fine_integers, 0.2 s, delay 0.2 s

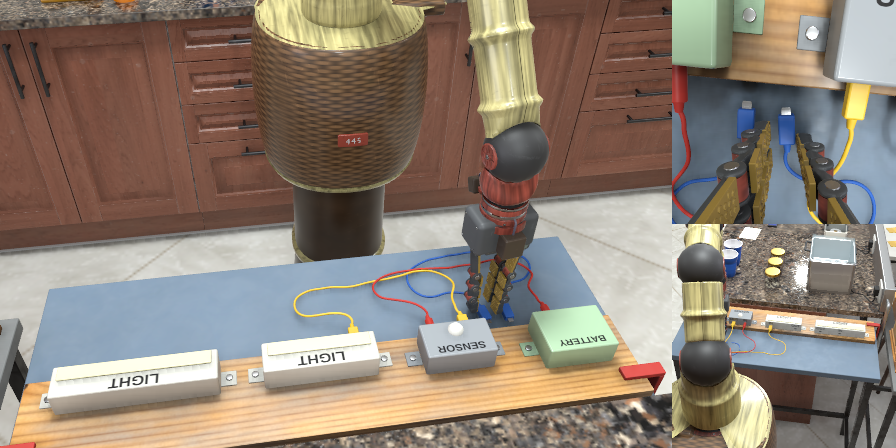R 614 144 28, -1 0 -100, 15 -99 0, 23. Base. Camera 1277 -179 777, -75 10 -65, 14 99 0
61442,14356,2789,-31299,-2377,148,2259,0,0,0

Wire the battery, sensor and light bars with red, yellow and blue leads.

61406,14332,1885,-31320,-2381,43,2259,0,3,2
